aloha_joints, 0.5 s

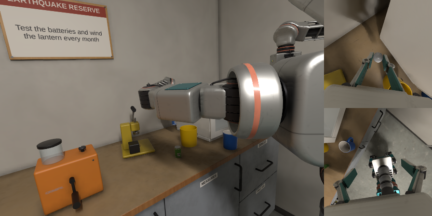R joints 124 10 -91 94 -94 113 -132, 419 10 319, 0 0 -100, 0 -100 0, 144. L joints 91 64 -84 74 -121 87 -18, 682 573 151, 40 -1 -92, -5 -100 -1, 32. Torso joints 289. Camera -413 406 440, 96 22 -19, 20 -98 -8
[1.593, 1.113, -1.458, 1.285, -2.104, 1.514, -0.312, 0.23, 2.166, 0.176, -1.585, 1.644, -1.648, 1.972, -2.312, 1.00, 0.289]

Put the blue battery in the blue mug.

[1.659, 1.239, -1.420, 1.697, -2.003, 1.643, -0.523, 0.00, 2.166, 0.176, -1.585, 1.645, -1.649, 1.972, -2.311, 1.00, 0.289]
